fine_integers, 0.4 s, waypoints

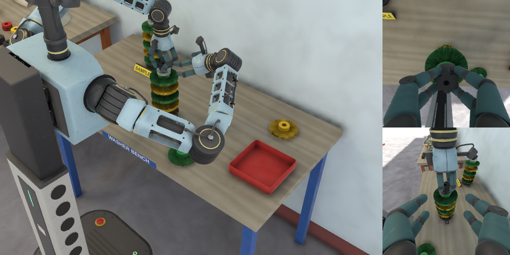R 464 -130 325, 6 88 -47, 100 -6 0, 68, tips 19 -42 131, 19 42 131, -19 42 131, -19 -42 131. L 468 2 260, 0 0 -100, 9 -100 0, 20, tips 20 21 130, 19 -14 129, -19 -23 131, -19 15 129. Base. Camera -528 -1114 1244, 54 53 -66, 69 -72 0
46360,-13014,32513,-16167,-15166,-9751,6785,1859,-4171,13115,1857,4234,13087,-1857,4235,13087,-1857,-4190,13146,46834,182,25972,-31383,-1429,-28,1964,2008,2135,12954,1857,-1449,12869,-1857,-2261,13052,-1857,1498,12868,0,0,0

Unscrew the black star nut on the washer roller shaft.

46353,-13068,32501,-16224,-15198,-9676,6778,1859,-4219,13145,1857,4263,13154,-1857,4263,13154,-1857,-4263,13154,46844,79,26052,-31386,-1621,-54,5071,1835,3109,13107,1857,-3468,13142,-1857,-3137,13105,-1857,3340,13088,-11,-24,-2
